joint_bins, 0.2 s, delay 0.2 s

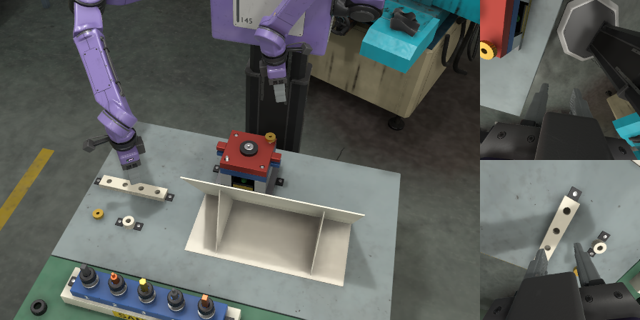R joints 101 47 54 90 -61 -73 -68, 534 -276 922, -1 0 -100, 79 61 0, 46. L joints 148 -4 56 142 -39 -43 36, 202 61 1004, -4 16 -99, -97 -25 0, 38. Torso joints 846. Base. Camera 1270 226 1975, -62 -17 -77, -26 97 0

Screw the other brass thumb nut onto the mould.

108 110 137 77 140 125 75 125 128 128 128 128 128 128 128 104 128 128 128 128
